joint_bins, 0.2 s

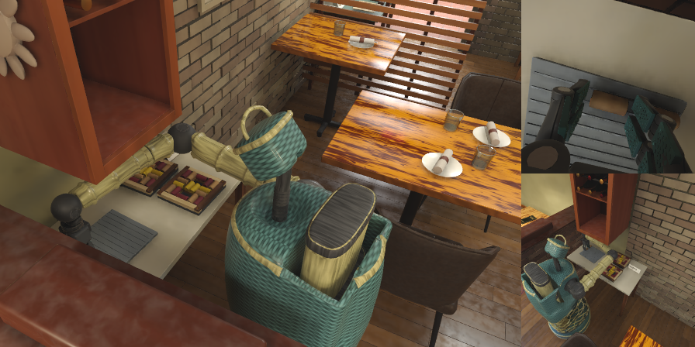R joints 98 0 89 90 -82 -89 -4, 619 299 49, 0 0 -100, 100 7 0, 59. Torso joints 408. Base. Camera -338 755 1202, 40 -66 -64, -83 -55 5

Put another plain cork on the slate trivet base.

128 128 129 128 128 127 128 89 126 128 128 128
